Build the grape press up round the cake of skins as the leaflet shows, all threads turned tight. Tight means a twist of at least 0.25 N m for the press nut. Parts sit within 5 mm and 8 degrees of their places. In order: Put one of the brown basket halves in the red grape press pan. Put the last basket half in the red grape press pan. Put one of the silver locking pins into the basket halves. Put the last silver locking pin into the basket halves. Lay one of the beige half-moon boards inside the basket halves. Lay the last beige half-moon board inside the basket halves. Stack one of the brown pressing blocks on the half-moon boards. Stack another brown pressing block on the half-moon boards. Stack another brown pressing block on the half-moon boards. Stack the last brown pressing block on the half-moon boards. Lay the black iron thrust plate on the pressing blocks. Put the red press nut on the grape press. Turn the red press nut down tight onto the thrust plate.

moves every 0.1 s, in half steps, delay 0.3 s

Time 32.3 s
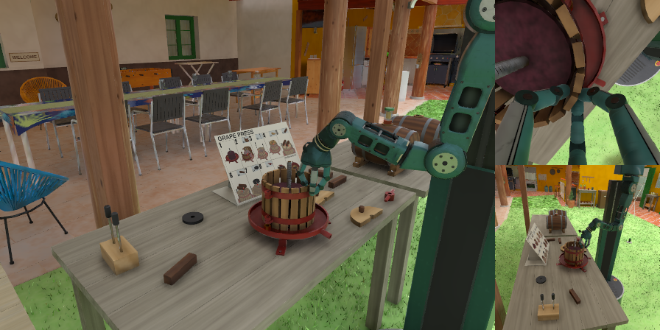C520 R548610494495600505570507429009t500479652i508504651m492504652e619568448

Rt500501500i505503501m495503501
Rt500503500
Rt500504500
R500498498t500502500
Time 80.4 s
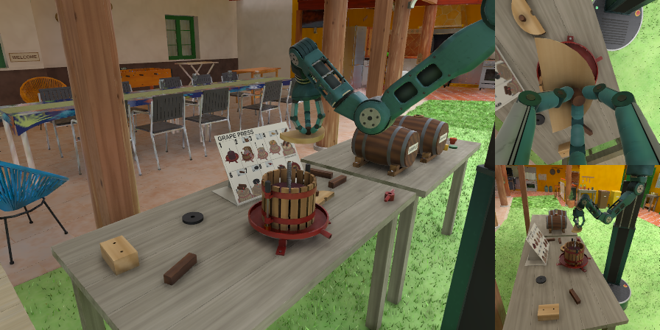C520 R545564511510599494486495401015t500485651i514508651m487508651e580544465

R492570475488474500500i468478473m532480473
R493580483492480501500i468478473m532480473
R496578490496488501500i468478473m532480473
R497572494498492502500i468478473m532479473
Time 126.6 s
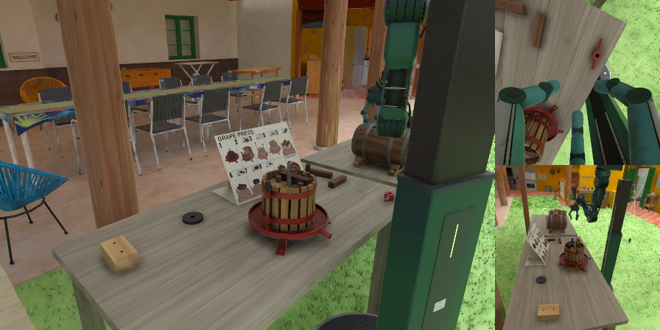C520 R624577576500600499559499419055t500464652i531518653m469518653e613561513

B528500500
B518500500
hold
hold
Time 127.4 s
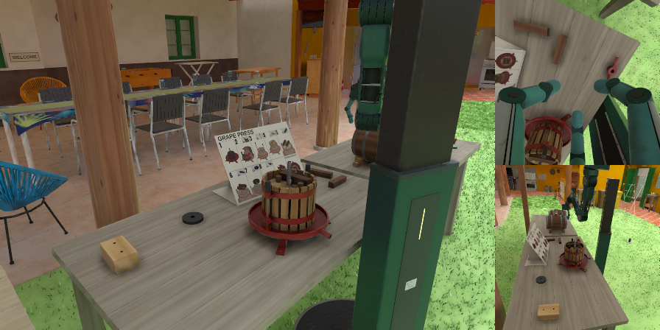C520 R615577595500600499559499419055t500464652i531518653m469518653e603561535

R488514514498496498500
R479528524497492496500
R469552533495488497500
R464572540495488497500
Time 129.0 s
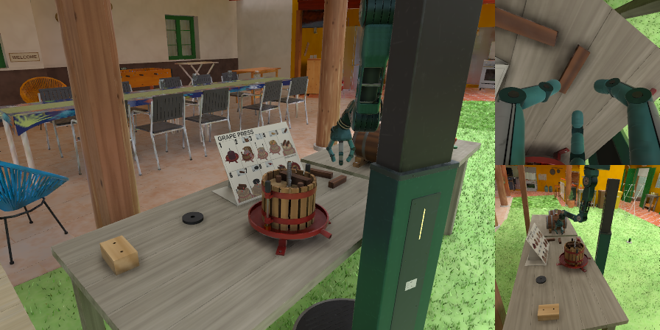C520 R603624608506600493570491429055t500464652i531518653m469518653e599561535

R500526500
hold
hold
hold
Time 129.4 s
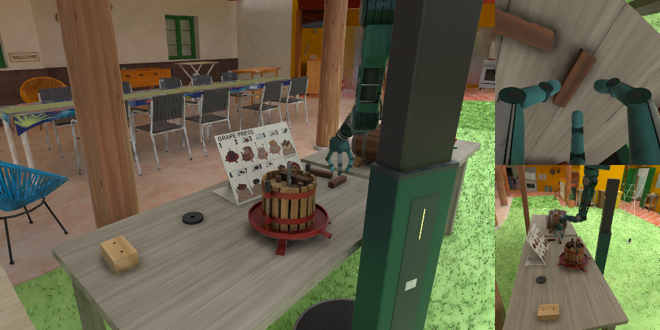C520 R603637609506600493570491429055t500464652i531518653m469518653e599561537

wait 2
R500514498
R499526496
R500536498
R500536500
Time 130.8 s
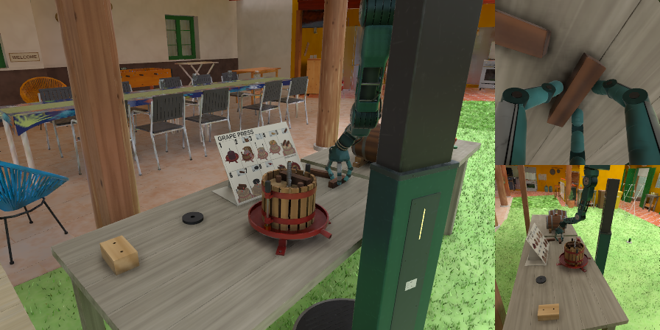C520 R603648608506600494570491429046t500469652i527515653m473515653e600560541

Ri494497499m501500499
Ri493496499
Rt500503499i497498499m503498499
Rt500508498i495497498m508496498
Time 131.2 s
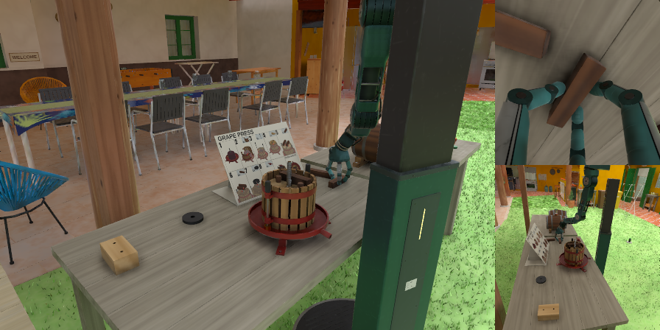C520 R603648608506600494570491429038t500471653i523513653m477513653e600560541

hold
Rt500506498m505497498
Rm503498498
Ri497497498
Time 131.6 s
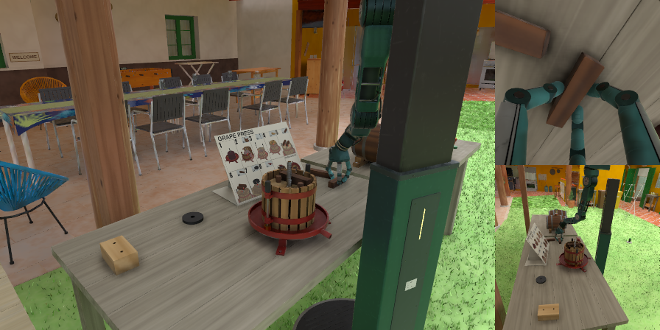C520 R603648608506600494570491429034t500470653i519511653m480512652e600560541

hold
Ri498497498m502497499
R500496500i498497498m502497499
R500480500i498497499m502497499
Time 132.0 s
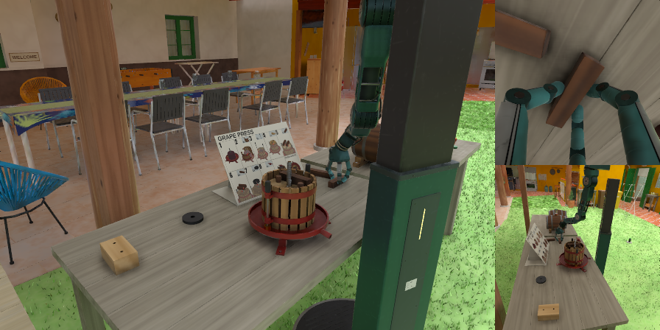C520 R603648608506600494570491429033t500470653i518511652m481511652e600560541

R498458500i498496499m502497499
R489432498500494500500i499496499m502496499
R477414496500486502500i499496499m502496499
R456408491500476502500i499496499m502496499
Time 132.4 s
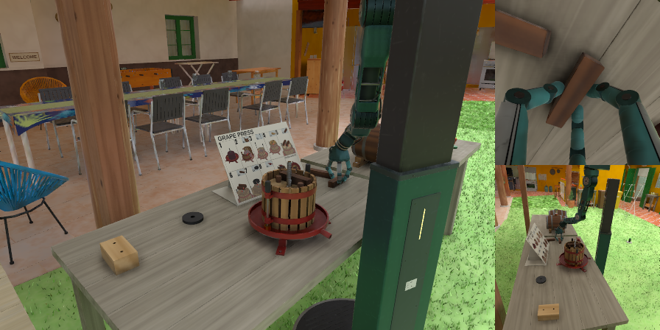C520 R603647608506600494570491429033t500470653i518511652m481511652e600560540

R437412488500466502500i499496499m502496499
R422420482498460502500i499496499m501496499
R412424480498458502500i499496499m501496499
R407430474498460502500i499496499m501496499
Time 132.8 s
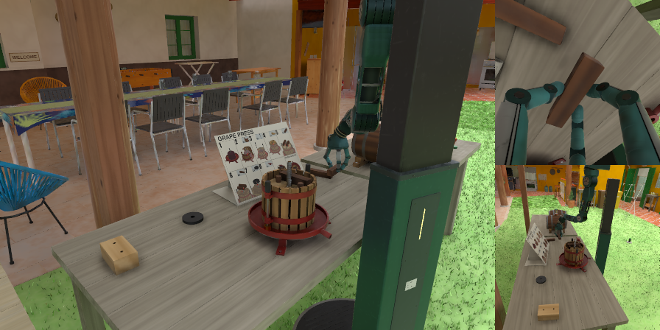C520 R599631607506600495576492436033t500470653i519511652m481511652e598561535

R404434469498464502500i499496499m501496499
R403440461498466502500i499496499m501496499
R402444457500468502500i499496499m501496499
R405448450500470502500i499496499m501496499
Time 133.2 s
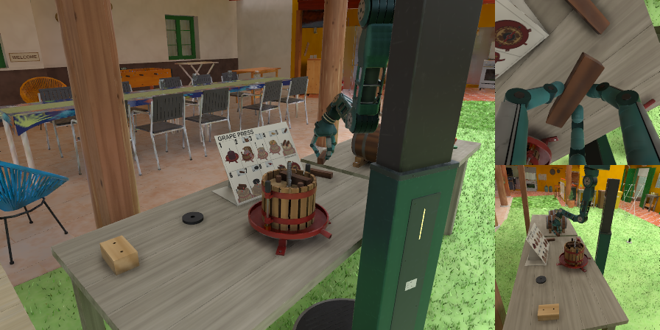C520 R582615603507600497591493459033t500470653i519511652m481511652e595562532

R406450444498472502500i499496499m501496499
R409452437498472502500i499496499m501496499
R412452433498474502500i499496499m501496499
R415454426498474502500i499496499m501496499
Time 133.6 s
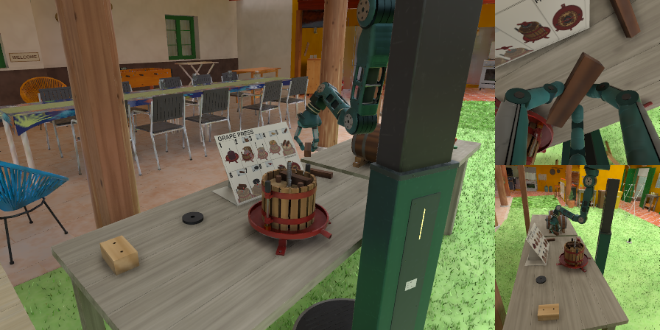C520 R563603595507600499598493481033t500470653i519511652m481511652e593562530

R421456421498474502500i499496499m501496499
R426458415500476502500t500507498i499496499m501496499
R433458409500476500500i499496499m501496499
R440456404498476500500i499496499m501496499
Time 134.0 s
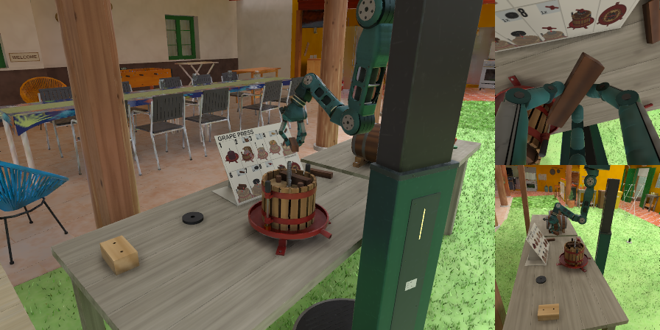C520 R545593581506600500600494500033t500470653i519511652m481511652e590562529

R448456401498476500500i499496499m501496499
R455456398498476500500i499496499m501496499
R465454396498474502500i499496499m501496499
R476448397499470504500i499496499m501496499
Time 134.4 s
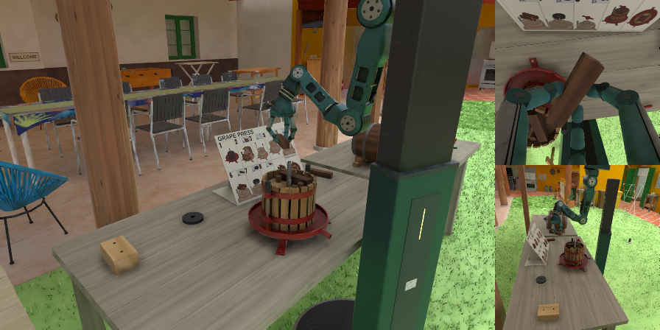C520 R531585563507600502598493517033t500470653i519511652m481511652e587562528

R483448395499468506500i499496499m501496499
R485454393497466509500i499496499m501496499
R485466391497466509500i499496499m501496499
R498492399498466502500i499496499m501496499
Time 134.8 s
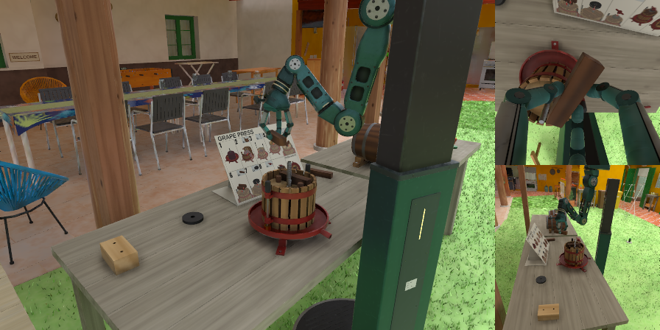C520 R524575542505600503594494534033t500470653i519511652m481511652e582561526

R514520411499468494500i499496499m501496499
R523546430500472490500i499496499m501496499
R520562448500478490500i499496499m501496499
R512574464501486494500i499496499m501496499
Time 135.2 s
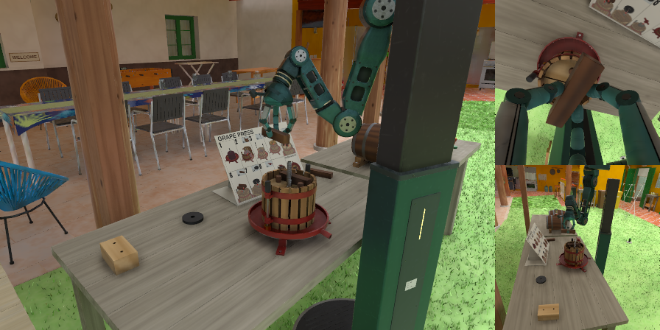C520 R522568523500600504585498553033t500470653i519511652m481511652e579561523

R506578475500490498500i499496499m501496499
R501578484i499496499m501496499
R501572492498498500500i499496499m501496499
R499558496i499496499m501496499
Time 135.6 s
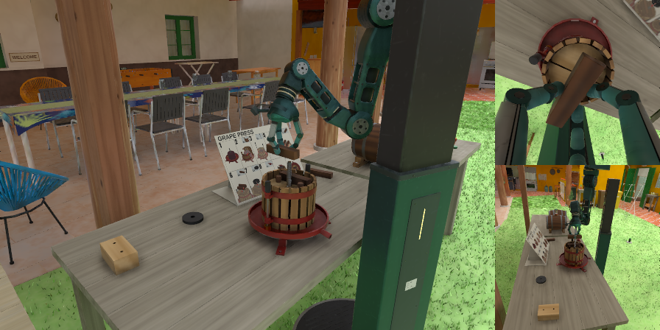C520 R526578510505600506574492567033t500470653i519511652m481511652e587562520

R500544498i499497499m501496499
R500526498500498502500i499497499m501496499
Ri499496499m501496499
R500500500i499496499m501496499
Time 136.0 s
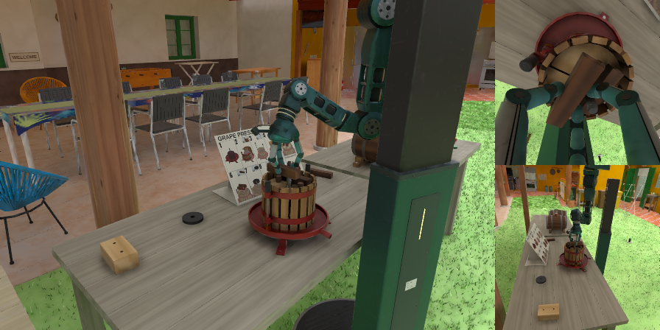C520 R527593507506600506571492570033t500470653i519511652m481511652e596562520

Ri499496499m501496499
Ri499496499m501496499
Ri499496499m501496499
R500506502498502500500i499496499m501496499
R501518504495502505500i499496499m501496499
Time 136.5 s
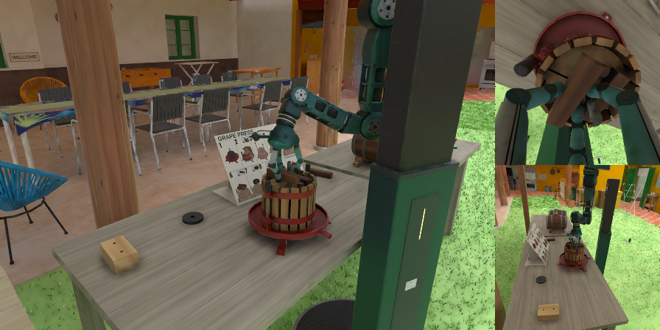C520 R526598507505600506571492570033t500470653i519511652m481511652e597562521

R503528506493502505500i499496499m501496499
R503532504i499496499m501496499
R500530502i499496499m501496499
R500524500i499496499m501496499
R498514498i499496499m501496499
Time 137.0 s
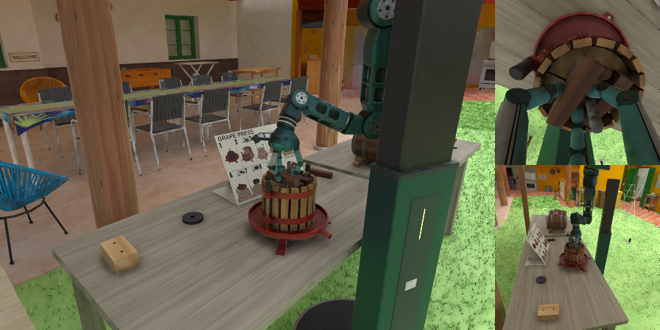C520 R527601507503600503572496570033t500470653i519511652m481511652e600562521

Ri499496499m501496499
R500500500i499496499m501496499
Ri499496499m501496499
Ri499496499m501496499
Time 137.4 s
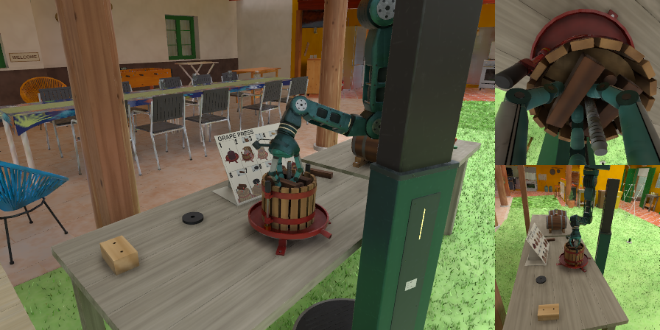C520 R527606507503600502572496570033t500470653i519511652m481511652e602562521

R500500500t500503499i499498500m501498500
Rt500499500i499500500m501500500
Ri501500500m499500500
Rt500499500i502501500m498501500
Rt500498500i503502500m497502500
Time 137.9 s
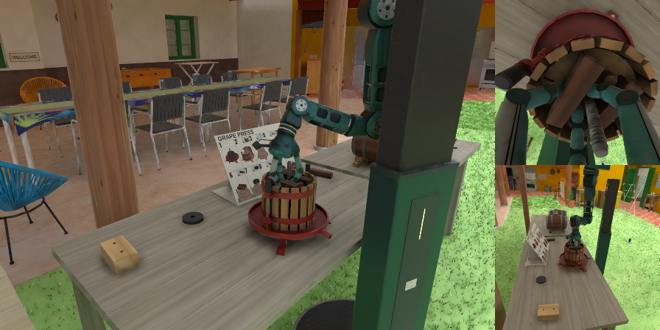C520 R527606507503600502572496570033t500470653i519511652m480511652e602562521

hold
hold
Rt500501500i504502500m497502500
Rt500500499i506503500m495503500
R498496500t500501499
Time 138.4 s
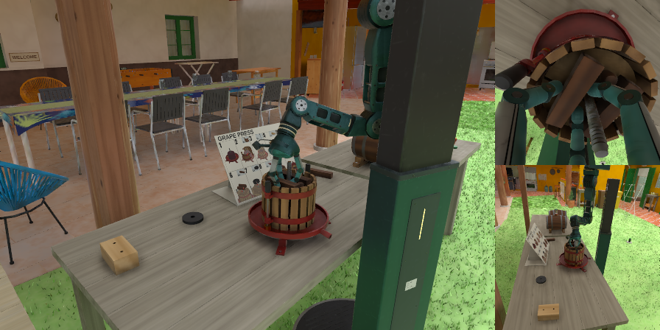C520 R527606507503600502572496570040t500467653i522512652m478513652e602562521

R498492500t500501500i505503501
R498490500i504502500
R500490500i502501500
hold
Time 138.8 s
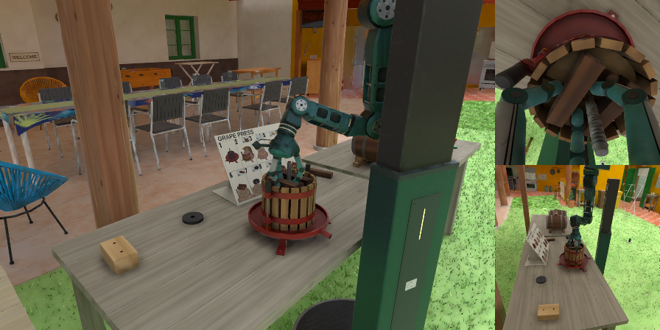C520 R527606507503600502572496570045t500467652i525515652m474515652e602562521

Ri499500500
hold
hold
R500490500
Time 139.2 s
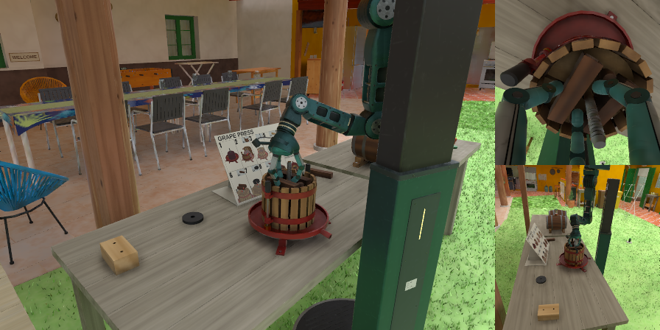C520 R526604507503600502572496570047t500468653i528516652m473516652e601562521

R500478500
R500462500
R503452504500502500500
R509438521500510500500
R519432542500518500500t500497500i502501500m497502500
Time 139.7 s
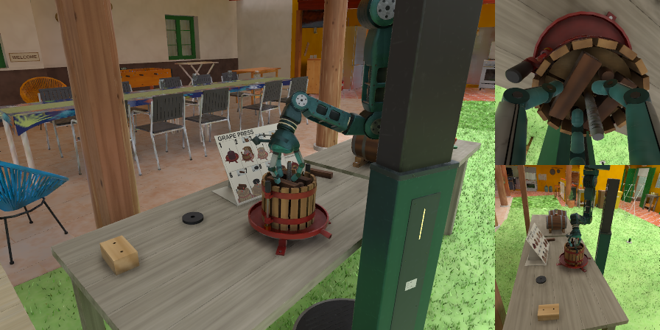C520 R526602507503600502572496570047t500468653i528516652m473516652e601562521

R531448568502528500500t500496500i503502500
R542474587502536500500
R548500596504540499500
R550516595504540499500
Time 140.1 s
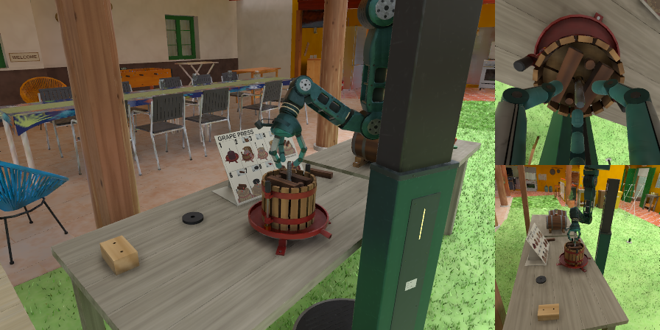C520 R529589513502600502577497563050t500467653i528516652m471517652e599562520

R548526596504540499500
R548532596504540499500
R546534596504540499500
R546534598504542499500
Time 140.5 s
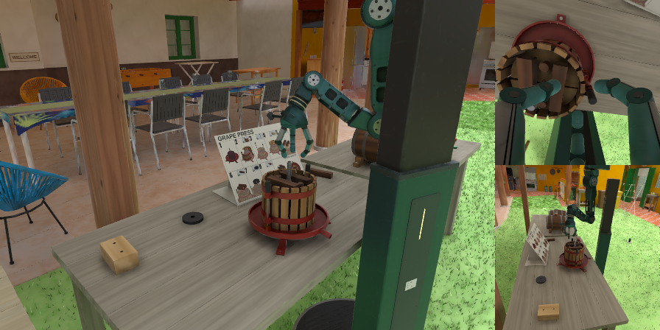C520 R538589532503600502592497540054t500464653i531518652m470518652e606562517

R546534598504542499500
R548536598506540499500
R548536598506540499500
R548534598506540501500
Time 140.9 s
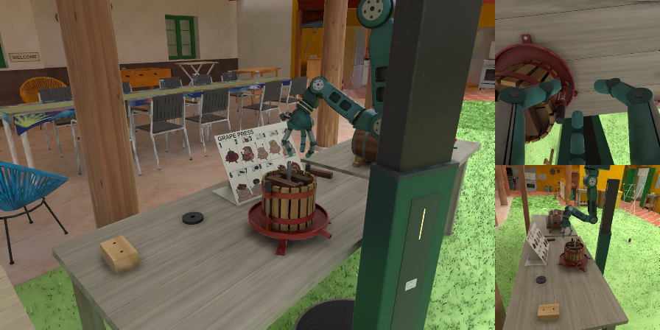C520 R548595551503600502599496512054t500464653i531518652m470518652e608561510

R546534596504540501500
R546534596504540499500
R548534598504542499500
R548534598504542501500
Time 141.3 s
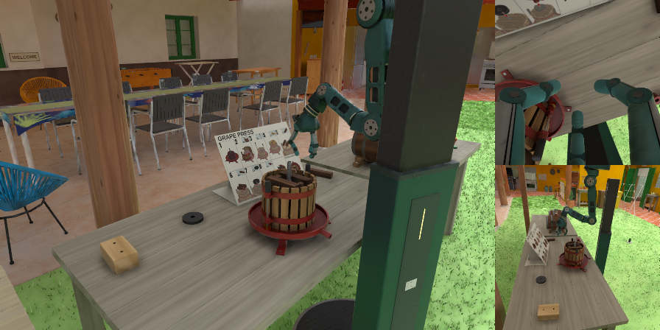C520 R557602571503600504599497484054t500464653i531518652m470518652e602561509

R548534598504540501500
R546534598506540499500
R546534598506540499500
R548534598504540501500
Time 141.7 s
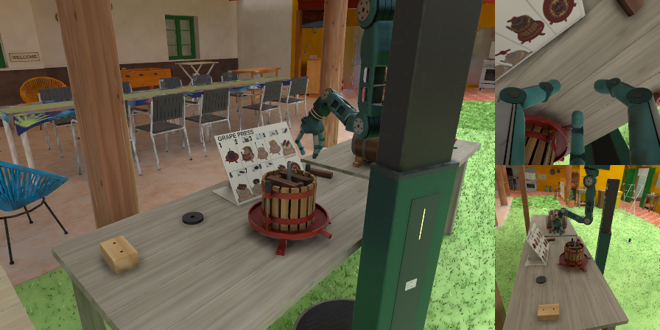C520 R567609590503600504590499456054t500464653i531518652m470518652e597562516

R548534598504542501500
R548534598504542501500
R546534598506540501500
R545534594506540501500
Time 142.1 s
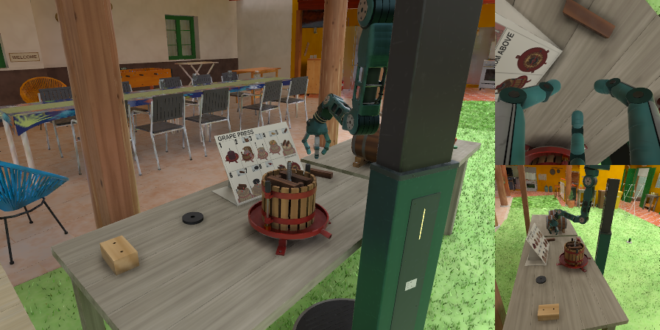C520 R576615610504600505574500433054t500464653i531518652m470518652e595562528

R542536587504536501500
R536538573504532499500
R522538547504520499500
R510536523502510500500
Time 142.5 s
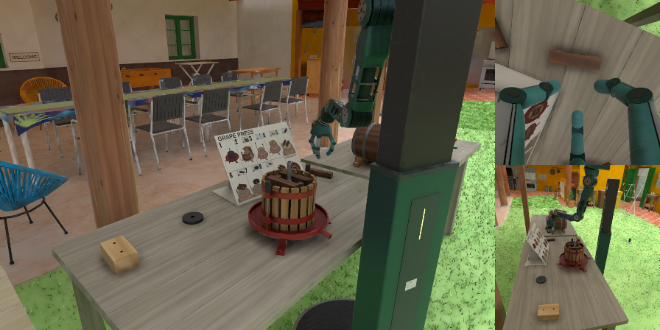C520 R585622629505600506552503415054t500464653i531518652m469518652e595559543

R503524506
hold
hold
hold
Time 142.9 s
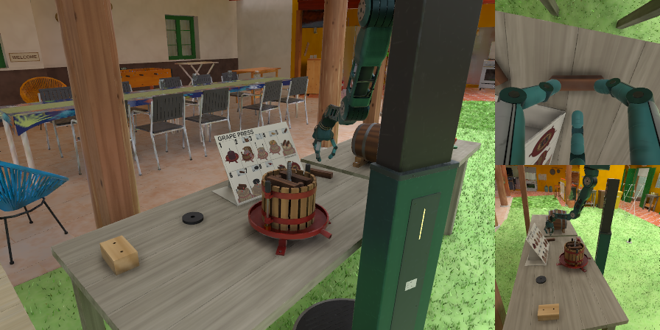C520 R589630638505600506541503409054t500464653i531518652m470518652e595556554

R500502500
R500510500e500512498
R500526500e500526498
R500536500e500538498
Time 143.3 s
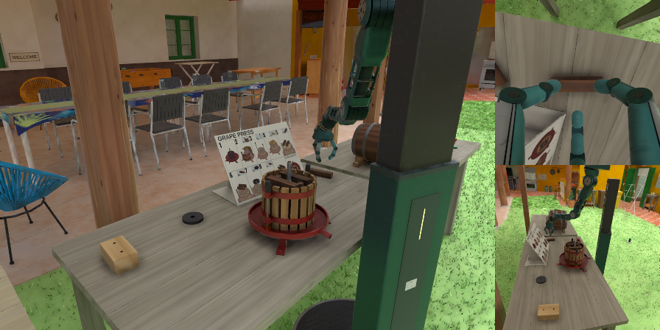C520 R590630638505600507541504409054t500464653i531518652m470518652e595555555

R500536500e500538498
R500524500e500526498
hold
R500500500
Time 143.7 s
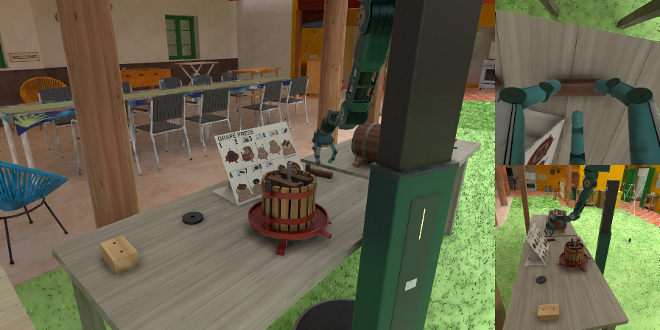C520 R590636638505600507541504409054t500464653i531518652m470518652e595560555

hold
hold
R500512500
R498526502502500500500
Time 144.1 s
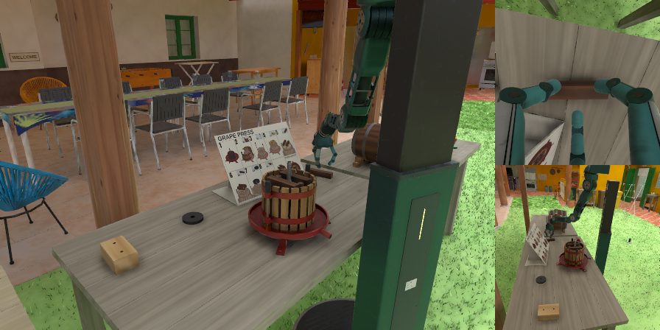C520 R590638638505600507541504409054t500464653i531518652m470518652e595563554

R498536500
R498536500
R500532500
R500526502t500503500i498499500m502499500
R500518500t500505500i496498500m504498500
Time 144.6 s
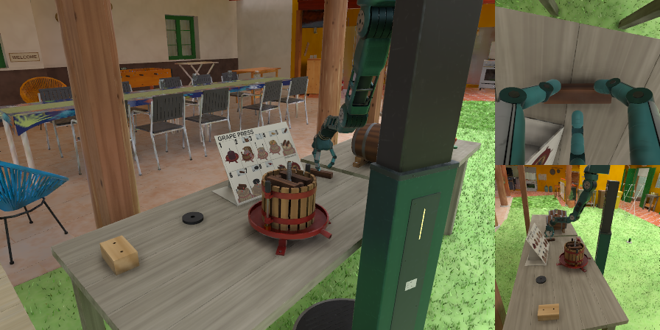C520 R589642638505600507541504409054t500464653i531518652m469518652e595562556

R500508500t500505500
Rt500505500i496498500m504498500
Rt500505500i496498500m504498500
Rt500505500i496498500m504498500
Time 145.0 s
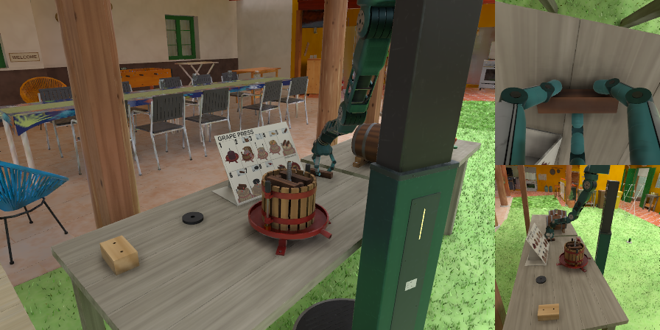C520 R589648638505600507541504409050t500467653i529517652m471517652e595561559

Rt500505500i496498500m504498500
Rt500501500i496498500m499500500
Rt500499500i496497500
Ri495497500
